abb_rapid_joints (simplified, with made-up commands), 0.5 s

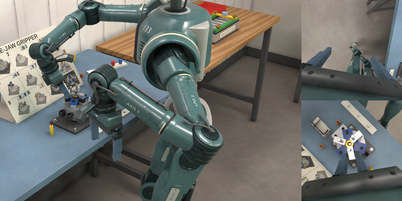R joints 88 15 -103 78 -75 96 -143, 431 -79 132, -37 -17 -91, -42 91 0, 23. L joints -44 66 65 135 91 -115 61, 232 420 238, -1 -1 -100, 58 -82 0, 110. Torso joints 480. Base. Camera 128 1432 945, -2 -87 -48, -100 0 3
T_ROB_R: MoveAbsJ [88.2,15.4,-102.7,77.6,-74.6,96.1,-143.4], v10, fine, tool0;
T_ROB_R: g_MoveTo 22.7;
T_ROB_L: MoveAbsJ [-43.7,65.8,64.7,135.3,91.0,-115.5,60.8], v10, fine, tool0;
T_ROB_L: g_MoveTo 110.0;
Set_torso [480.2];
Set_base [0.0,0.0,0.0];

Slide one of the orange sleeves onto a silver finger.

T_ROB_R: MoveAbsJ [89.5,14.6,-101.7,75.9,-73.6,98.1,-144.0], v20, fine, tool0;
T_ROB_R: g_MoveTo 22.4;
T_ROB_L: MoveAbsJ [-43.7,65.7,64.7,135.3,90.9,-115.4,60.8], v10, fine, tool0;
Set_base [-0.2,0.0,0.0];
